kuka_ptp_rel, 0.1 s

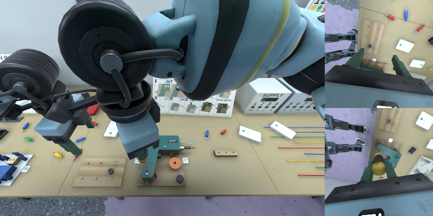R joints 135 5 -81 109 -71 94 -11, 330 51 251, 1 1 -100, 89 45 1, 31. L joints 127 57 -88 127 -80 95 -19, 397 235 178, 0 0 -100, 100 0 0, 80. Torso joints 392. Base. Head 0 45. Camera 201 0 498, 71 0 -71, 0 -100 0

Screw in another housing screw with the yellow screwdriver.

R: PTP_REL {A1 -1.18, A2 -0.49, A3 1.10, A4 -0.38, A5 -0.68, A6 1.73, A7 -11.93}
R: GRIP(0.3)
